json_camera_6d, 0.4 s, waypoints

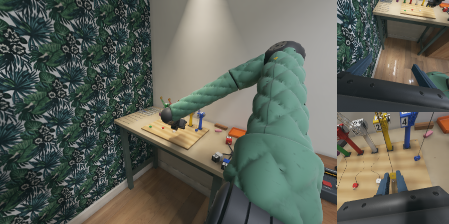R 84 97 886, 39 37 84, 86 19 -48, 18. L -620 124 442, 42 38 83, 77 33 -54, 110. Camera 476, 0 -93 -37
{"right": {"position": [0.084, 0.097, 0.886], "rotation": [0.339, -0.909, 0.242, 0.856, 0.192, -0.480], "gripper": 0.018}, "left": {"position": [-0.620, 0.124, 0.442], "rotation": [0.478, -0.865, 0.154, 0.774, 0.332, -0.540], "gripper": 0.110}}

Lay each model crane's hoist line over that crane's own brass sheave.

{"right": {"position": [0.118, 0.093, 0.931], "rotation": [0.269, -0.959, 0.087, 0.856, 0.197, -0.478], "gripper": 0.000}, "left": {"position": [-0.620, 0.124, 0.442], "rotation": [0.478, -0.865, 0.154, 0.773, 0.331, -0.541], "gripper": 0.110}}
